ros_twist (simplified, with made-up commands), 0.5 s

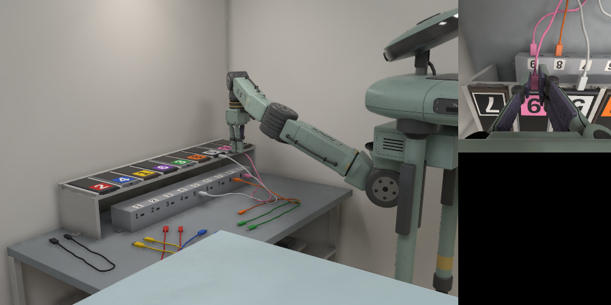R 854 -82 149, -2 0 -100, -12 99 0, 12. Base. Camera -376 1259 570, 67 -70 -23, -73 -69 -2

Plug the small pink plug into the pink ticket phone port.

twist: {linear: {x: -0.017, y: -0.001, z: -0.001}, angular: {x: 0.00, y: 0.00, z: 0.00}}
gripper: {position: 0.000}
cmd_vel: {linear: {x: 0.000, y: 0.000}, angular: {z: 0.000}}
